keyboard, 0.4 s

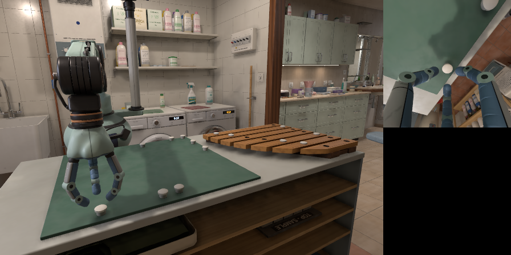R -212 237 433, 1 100 -4, 44 -4 -90, 39, tips 0 -28 147, 24 14 147, -24 14 147. Base. Camera 294, -1 21 98, 100 3 0

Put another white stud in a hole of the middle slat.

> d3 f26 w1 i1 j1
